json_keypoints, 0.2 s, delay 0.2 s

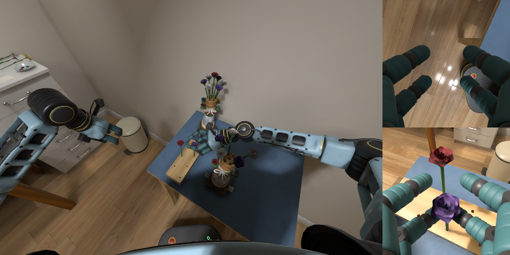R 452 -35 136, 14 86 -49, 98 -18 -4, 27, tips 18 -21 131, 19 21 131, -19 9 128, -19 -9 128. L 453 269 221, 30 -8 -95, -26 -97 0, 32, tips 19 24 131, 19 -24 131, -19 -24 131, -19 24 131. Base. Camera 130 -5 649, 63 -5 -78, -7 -100 0
{"right": {"points": [434.8, -138.1, 195.2, 429.0, -30.7, 137.1, 474.8, -39.3, 135.5], "thumb": [18.2, -21.3, 131.3], "index": [18.6, 21.5, 131.0], "middle": [-18.6, 8.5, 127.6], "ring": [-18.6, -9.0, 127.9]}, "left": {"points": [417.5, 278.2, 335.3, 446.3, 243.5, 221.1, 459.7, 293.5, 221.0], "thumb": [18.8, 24.1, 131.1], "index": [18.6, -23.9, 131.0], "middle": [-18.6, -24.2, 131.1], "ring": [-18.6, 23.8, 131.0]}, "base": [0.0, 0.0, 0.000]}

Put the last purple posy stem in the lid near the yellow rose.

{"right": {"points": [459.1, -174.8, 279.3, 439.0, -65.3, 228.9, 485.3, -67.2, 227.5], "thumb": [18.2, -21.5, 131.3], "index": [18.6, 21.2, 131.4], "middle": [-18.6, 5.2, 126.4], "ring": [-18.6, -5.8, 126.8]}, "left": {"points": [417.3, 278.2, 335.4, 446.1, 243.3, 221.2, 459.6, 293.8, 221.1], "thumb": [18.8, 25.0, 131.0], "index": [18.6, -24.8, 131.0], "middle": [-18.6, -24.0, 131.1], "ring": [-18.6, 23.4, 131.1]}, "base": [0.1, 0.1, 0.000]}
